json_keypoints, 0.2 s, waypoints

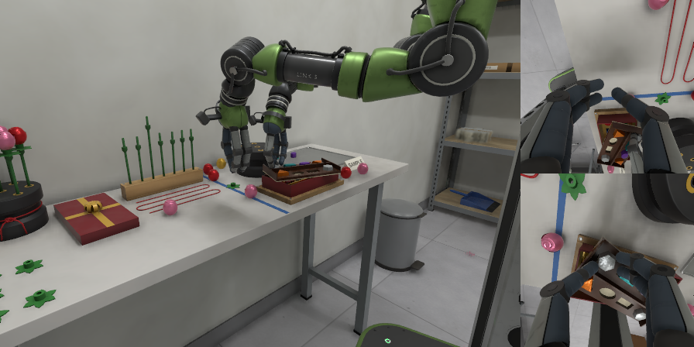R 495 40 79, 2 -4 -100, 12 -99 4, 25, tips 0 -21 146, 12 21 147, -12 21 147. L 492 236 122, -4 2 -100, 88 -48 -4, 11, tips 0 15 145, 12 -13 146, -12 -14 147. Base. Camera 63 819 334, 50 -81 -31, -85 -52 -1
{"right": {"points": [492.3, 44.3, 199.1, 491.9, 61.8, 78.3, 497.3, 17.2, 80.2], "thumb": [0.0, -21.4, 145.5], "index": [11.5, 20.6, 146.5], "middle": [-11.5, 20.9, 146.6]}, "left": {"points": [496.6, 233.5, 241.6, 505.8, 228.1, 121.1, 478.4, 243.1, 122.3], "thumb": [0.0, 14.7, 145.3], "index": [11.5, -13.3, 146.1], "middle": [-11.5, -14.1, 146.9]}, "base": [0.0, 0.0, 0.000]}

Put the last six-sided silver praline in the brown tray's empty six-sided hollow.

{"right": {"points": [490.8, 42.7, 226.4, 489.2, 60.5, 105.6, 497.4, 15.4, 107.5], "thumb": [0.0, -22.1, 145.5], "index": [11.5, 21.4, 146.4], "middle": [-11.5, 21.7, 146.5]}, "left": {"points": [496.3, 233.4, 241.7, 505.6, 228.1, 121.1, 478.0, 243.2, 122.4], "thumb": [0.0, 15.0, 145.4], "index": [11.5, -12.9, 145.7], "middle": [-11.5, -13.9, 146.9]}, "base": [0.0, -0.1, 0.000]}
